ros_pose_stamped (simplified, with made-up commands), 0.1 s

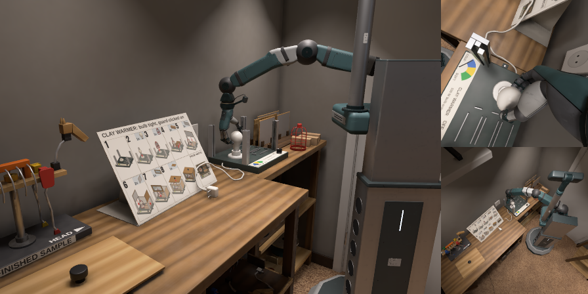R 201 606 118, 38 -47 -80, -51 61 -61, 55, tips 15 9 124, 21 79 126, 4 78 126. Base. Camera -1246 591 471, 96 5 -27, 6 -100 0
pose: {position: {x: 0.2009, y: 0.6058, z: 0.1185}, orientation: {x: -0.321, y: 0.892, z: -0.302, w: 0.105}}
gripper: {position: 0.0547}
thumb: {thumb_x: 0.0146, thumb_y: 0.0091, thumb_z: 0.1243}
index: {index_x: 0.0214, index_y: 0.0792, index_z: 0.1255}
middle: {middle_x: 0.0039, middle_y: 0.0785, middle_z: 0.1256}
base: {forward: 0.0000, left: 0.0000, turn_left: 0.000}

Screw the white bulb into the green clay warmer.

pose: {position: {x: 0.2045, y: 0.6056, z: 0.1182}, orientation: {x: -0.096, y: 0.943, z: -0.319, w: 0.029}}
gripper: {position: 0.0401}
thumb: {thumb_x: 0.0173, thumb_y: 0.0222, thumb_z: 0.1241}
index: {index_x: 0.0203, index_y: 0.0692, index_z: 0.1242}
middle: {middle_x: 0.0042, middle_y: 0.0725, middle_z: 0.1242}
